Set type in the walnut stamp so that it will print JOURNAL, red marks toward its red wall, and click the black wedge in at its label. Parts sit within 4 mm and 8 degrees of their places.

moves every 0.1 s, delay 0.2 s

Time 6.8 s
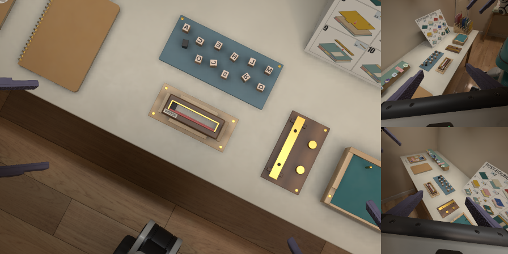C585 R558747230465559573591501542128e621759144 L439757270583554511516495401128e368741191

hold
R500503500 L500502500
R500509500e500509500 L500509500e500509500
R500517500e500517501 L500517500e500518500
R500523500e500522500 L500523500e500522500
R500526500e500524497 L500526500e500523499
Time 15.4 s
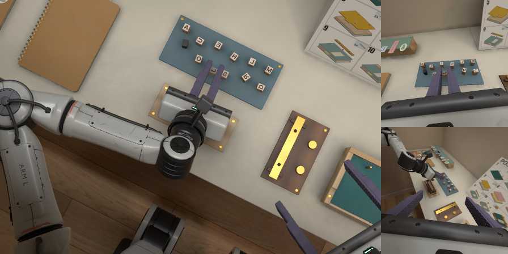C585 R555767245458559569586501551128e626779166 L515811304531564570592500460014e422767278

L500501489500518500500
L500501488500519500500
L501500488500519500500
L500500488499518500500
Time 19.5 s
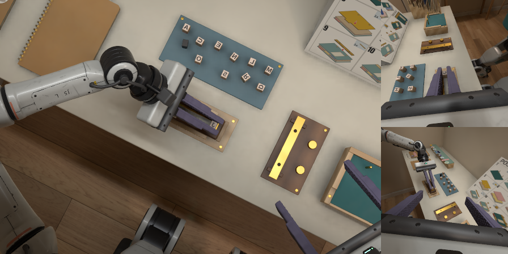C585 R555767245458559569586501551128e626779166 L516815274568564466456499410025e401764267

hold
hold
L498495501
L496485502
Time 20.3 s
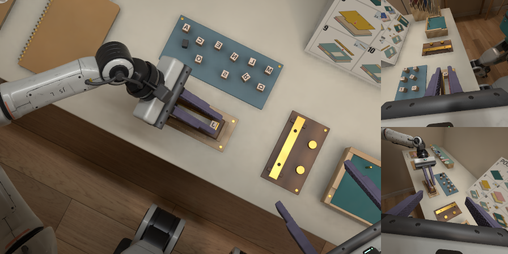C585 R555767245458559569586501551128e626779166 L514809276569564466456500410020e400763267

L493503530500498500500
L491507538500498500500
L491509542500497500500
L491510543501497500500
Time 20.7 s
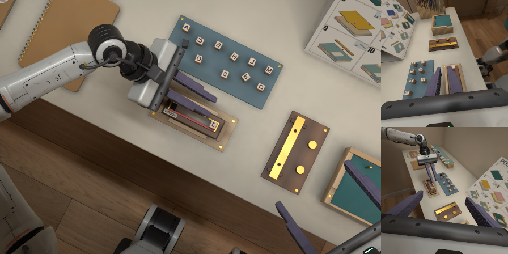C585 R555767245458559569586501551128e626779166 L511810288570564468459500409020e402764268

L490510543501497500500e513501508
L490510544501496500500
L493507534
L497504515
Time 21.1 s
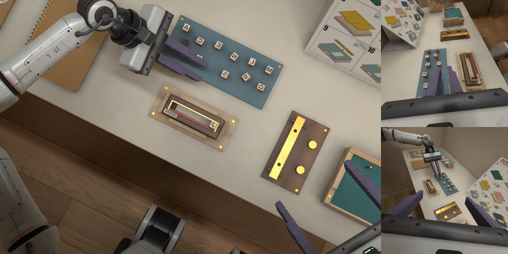C585 R555767245458559569586501551128e626779166 L506814308571564472463500407020e407765271

hold
L500500500
hold
L500502500
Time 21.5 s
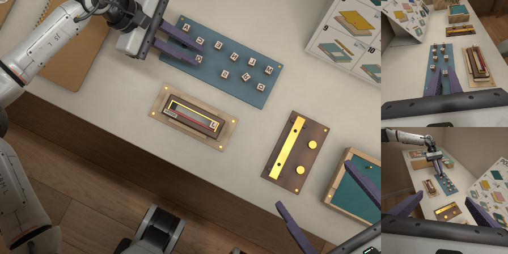C585 R555767245458559569586501551128e626779166 L505815311571564472464500407020e409765272

L501505499
L502508499
L504511498
L504511498
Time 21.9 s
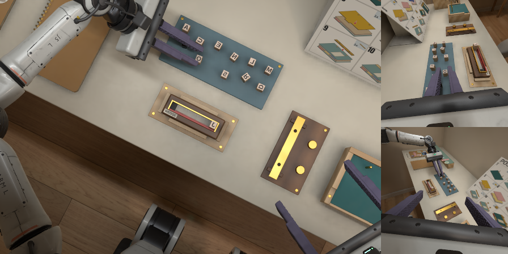C585 R555767245458559569586501551128e626779166 L506817311571565473464501407020e409766272

L502507499
L501503500
hold
hold
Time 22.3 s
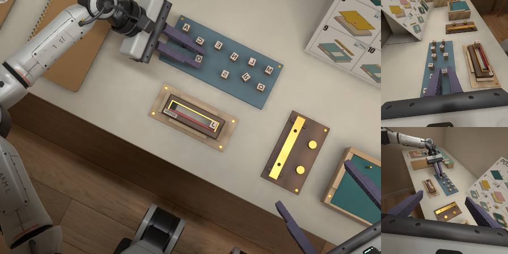C585 R555767245458559569586501551128e626779166 L507821311571564473464500407020e410767273

L500500500500500500491
hold
hold
hold
hold
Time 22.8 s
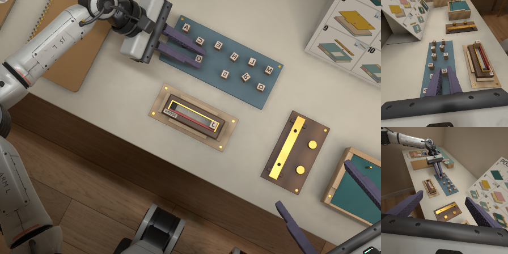C585 R555767245458559569586501551128e626779166 L507821311571565473464501407014e410767273

L500500500500500500497
L500500500500500500497
L500500500500500500497
L500500500500500500497
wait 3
L500487498
L501474495
L502475490500501500500
L502485483499502500500
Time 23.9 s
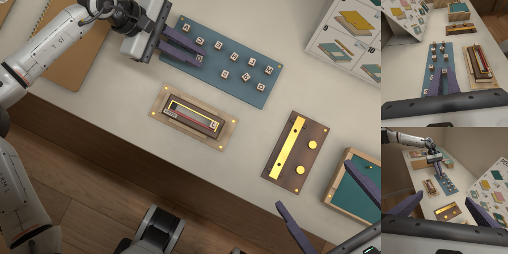C585 R555767245458559569586501551128e626779166 L507815310571564473464501407014e409766272

L504493471499503500500
L507497458500504500500
L508499451500505500500
L506501450500505500500e487496492
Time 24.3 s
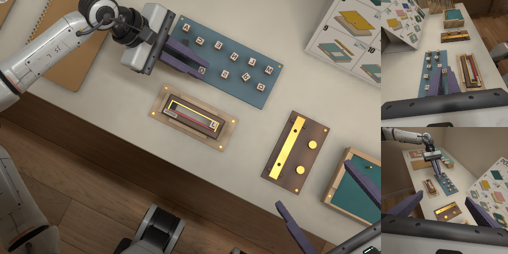C585 R555767245458559569586501551128e626779166 L509811297570565470460500408014e404764270

L503503455
L500503464
L498502479499501500500
hold
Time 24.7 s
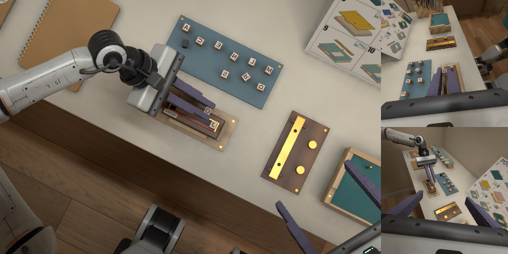C585 R555767245458559569586501551128e626779166 L511812278569565467457501410014e398763265

hold
hold
L501502500
L501504499
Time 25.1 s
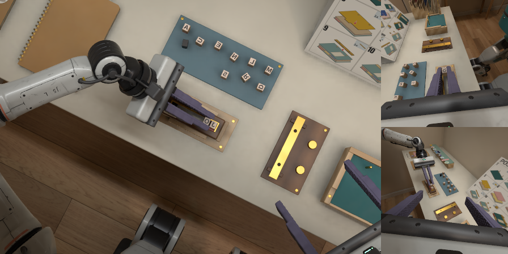C585 R555767245458559569586501551128e626779166 L511812276568565466456500410014e398763265

L501505500
L500504500
L500502501
L500502501
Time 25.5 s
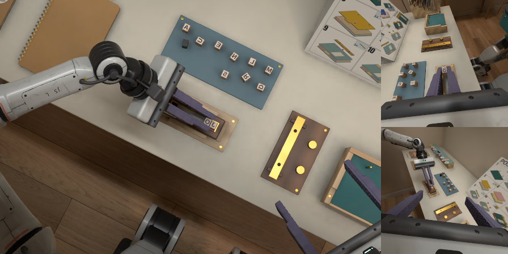C585 R555767245458559569586501551128e626779166 L511814276568565466456500410014e398764265

L501503500
L501504500
L500504500
L500504500
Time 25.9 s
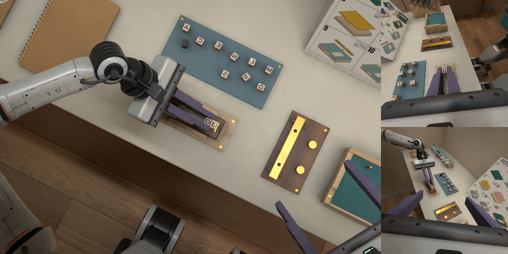C585 R555767245458559569586501551128e626779166 L512815276568565466456500410014e399764266

hold
hold
L500500500500500500510
L500500500500500500507
hold
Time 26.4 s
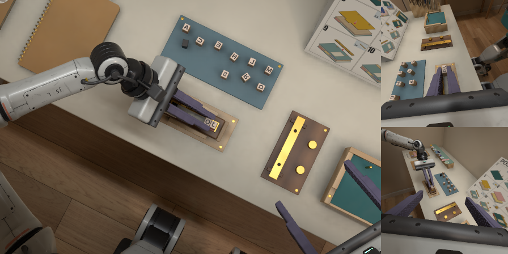C585 R555767245458559569586501551128e626779166 L512816276569565466456500410014e399764265

hold
L500499500
L498490501500499500500
L496481504500498500500
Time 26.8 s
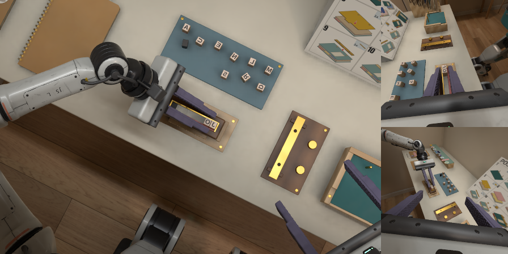C585 R555767245458559569586501551128e626779166 L512816276569565466456500410021e399764265

L496483507500496500500
L497490509500492500500
L498495513500487500500
L498498517500484500500
